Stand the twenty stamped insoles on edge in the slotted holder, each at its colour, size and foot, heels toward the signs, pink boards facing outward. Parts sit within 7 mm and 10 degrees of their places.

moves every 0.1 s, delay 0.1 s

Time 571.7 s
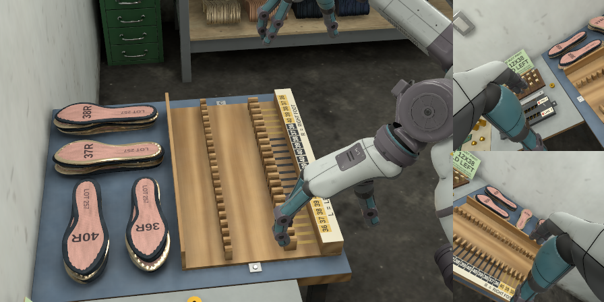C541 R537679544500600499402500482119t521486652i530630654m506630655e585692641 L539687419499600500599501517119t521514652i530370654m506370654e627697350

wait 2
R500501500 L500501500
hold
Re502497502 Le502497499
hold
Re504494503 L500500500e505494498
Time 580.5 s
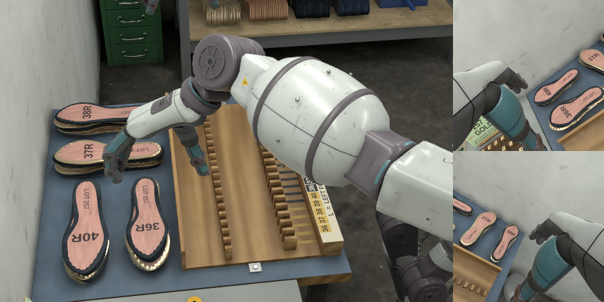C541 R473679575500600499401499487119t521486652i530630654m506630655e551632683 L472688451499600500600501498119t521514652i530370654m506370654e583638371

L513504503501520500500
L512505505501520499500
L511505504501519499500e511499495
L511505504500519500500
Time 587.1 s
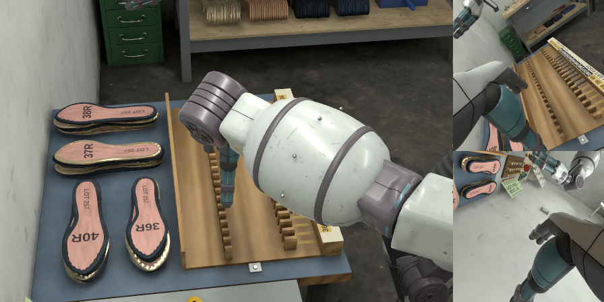C541 R446660557403514478523507403119t521486652i530630654m506630654e558648687 L497697460500600500514500401119t521514652i530370654m506370654e588644369

R504534500502507475500e488508492
R510533499502505474500e489507492
R515534498502504474500e489507492
R517530500503503474500e490507493
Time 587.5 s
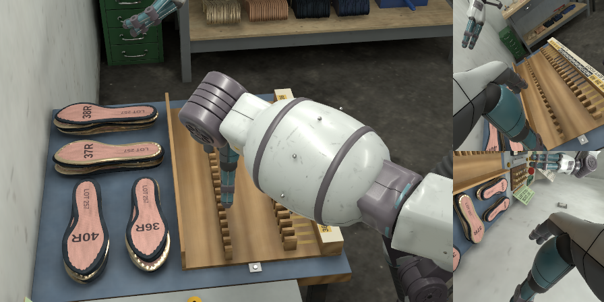C541 R449675558413548488515503401119t521486652i530630654m506630654e554651684 L497697460500600500514500401119t521514652i530370654m506370654e588644369

R519529503503503474500e491508493
R520526505502503474500e492507494
R520524508502503474500e493508494
R520520509502502475500e494507495
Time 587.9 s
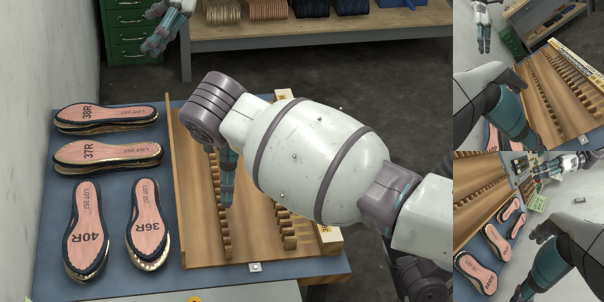C541 R458689560436576494512503401119t521486652i530630654m506630654e551654682 L497697460500600500514500401119t521514652i530370654m506370654e588644369

R520516509502502477500e495506495
R520514509502502478500e496506496
R519510509501501480500e496506496
R518507508501501481500e496507496
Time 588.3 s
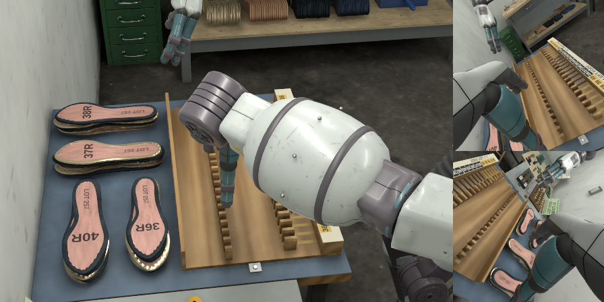C541 R468696564463593498511502401119t521486652i530630654m506630654e549657680 L497697460500600500514500401119t521514652i530370654m506370654e588644369

R517504507501500483500e496506496
R515501506501500485500e497504497
R514501505500499487500e497503497
R512501504500499489500e498504498
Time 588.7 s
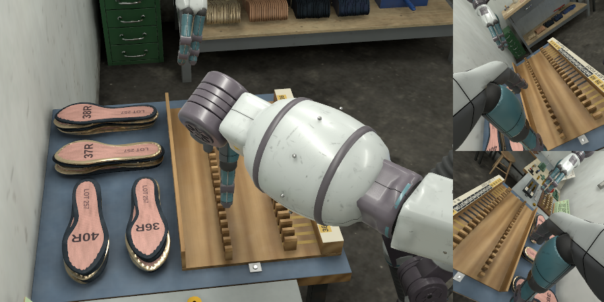C541 R476697567486599499512501401119t521486652i530630654m506630654e548659679 L497697460500600500514500401119t521514652i530370654m506370654e588644369

R510500504500499491500e498503498
R508499503501500493500e498503498
R506499503501500495500
R504499501500500496500
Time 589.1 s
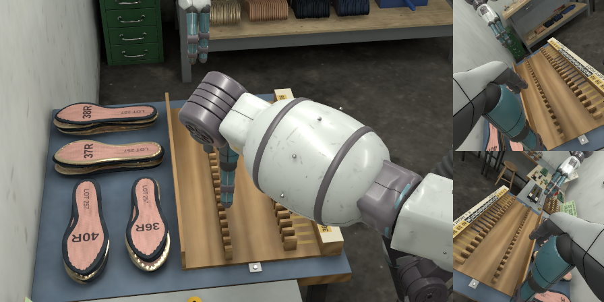C541 R481697569497600500513500401119t521486652i530630654m506630654e547661678 L497697460500600500514500401119t521514652i530370654m506370654e588644369

R502500501
hold
hold
hold
R486508484500499500500t500503501i500497501m500497500 L482500508505500500500t500497501i500503501m500503500
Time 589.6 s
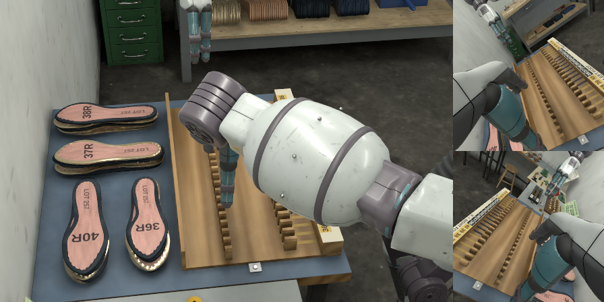C541 R482697569500600500513500401119t521486652i530630654m506630654e547661678 L497697460500600500514500401119t521514652i530370654m506370654e588644369

R473516469t500506501i500494501m500493500 L465501517510500501500t500494501i500506501m500507500
R464523460499499500500t500509501i500491501m500491500 L454503521512500501500t500491501i500509501m500509500
R462522461t500510500i500490500m500490500 L453504520512500501500t500490500i500510500m500510500e470513518
R465521462499499501500t500510500i500490500m500489500 L455501521512500502500t500490500i500510500m500511500e470513519
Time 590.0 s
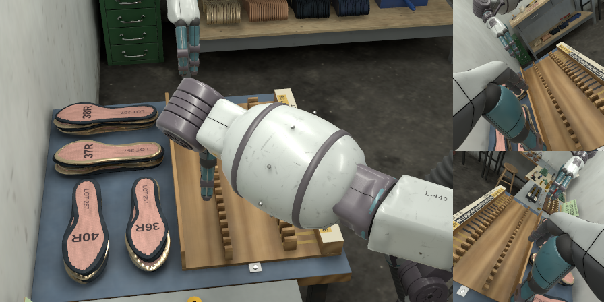C541 R474702559500600499514499401110t522493653i530623655m506624654e538666668 L485697466499599511513511401110t522507653i530377655m506376654e580648373

R467519463t500510500i500490500m500489500e470511462 L458499522512500502500t500490500i500510500m500511500e471515521
R467521463499499501500t500511500i500490500m500489500e472510461 L459501522512499502500t500489500i500510500m500511500e471518523
R465520462t500506500i500496500m500495500 L456501521512499502500t500489500i500510500m500511500e472519525
R465523461499499501500t500505500i500496500m500495500 L455504521512499502500t500489500i500510500m500511500e471521527
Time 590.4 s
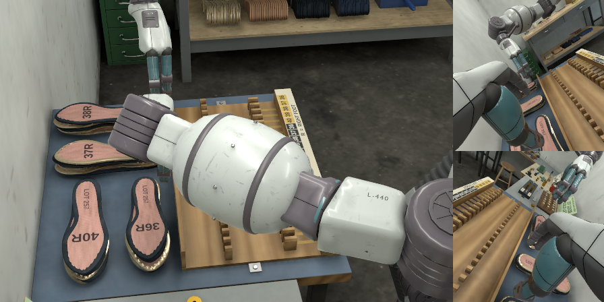C541 R460711543501600498516498401084t522506653i530609655m506610654e526671652 L467697475497596528513528405083t522494653i530391655m506390654e566654382

R466522462i500499500m500499500 L458503520512500502500t500489500i500511500m500511500e473519527
R471525467t500513500i500492500m500496500 L474501513t500490500i500511500m500510500
R476528474499500502500t500501500i500499500m500499500 Lt500491500i500511500m500511500
R487534485t500506500i500496500m500497500 L501498500500499501500t500491500i500506500m500505500
